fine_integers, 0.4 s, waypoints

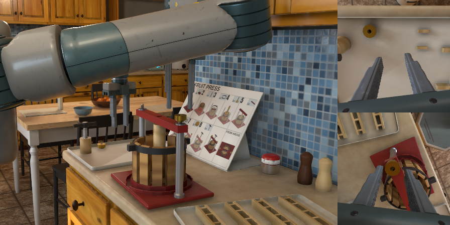R 544 -79 275, 0 0 -100, -81 58 0, 44. L 625 482 109, 0 0 -100, 99 14 0, 44. Base. Camera -26 -955 443, 51 84 -18, 85 -52 1
54365,-7856,27500,14321,-27961,31,4396,62465,48169,10931,20532,23755,-39,4412,0,0,0

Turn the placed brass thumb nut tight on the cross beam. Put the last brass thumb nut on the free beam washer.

54315,-7841,27528,14317,-27959,36,4396,56265,53360,4994,18198,25573,-23,4412,5,-2,0
